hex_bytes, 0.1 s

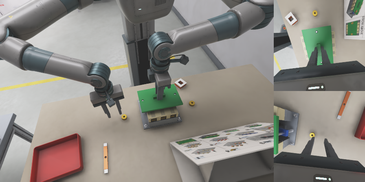R -166 614 368, 0 100 0, -95 0 -30, 44. L 50 541 406, 0 100 0, 17 0 -98, 15. Base. Camera 676, -7 78 63, 100 9 0

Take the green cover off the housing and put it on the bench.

800800800800800800A8C80E8057B7800800800F26800800800
